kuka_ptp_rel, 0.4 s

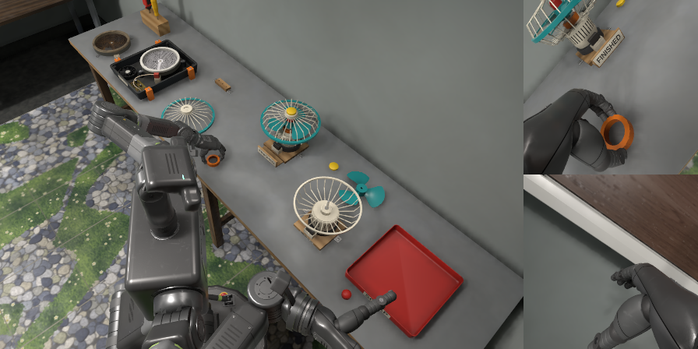R joints 13 132 27 130 -130 81 6, 397 -347 678, 99 3 12, 3 -100 2, 96, tips 15 -12 123, 21 106 124, 4 106 125, -13 107 122, -28 104 102. L joints 87 136 -128 110 95 -15 -24, 99 579 19, 0 0 -100, -97 -25 0, 49, tips 15 -13 124, 24 -77 125, 6 -77 125, -9 -41 57, -21 -41 52. Torso joints 324. Base. Camera 155 -478 1298, 9 59 -80, 99 -13 1

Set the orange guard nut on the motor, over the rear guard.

R: PTP_REL {A1 -0.11, A2 -0.01, A3 -0.05, A4 0.14, A5 -0.12, A6 0.07, A7 0.17}
L: PTP_REL {A1 -5.14, A2 -1.32, A3 10.81, A4 8.24, A5 -22.40, A6 -4.64, A7 30.31}
L: GRIP(34.3)
L: SET_ring({ring_x -0.6, ring_y -1.1, ring_z -0.9})
SET_torso({t1 1.0})
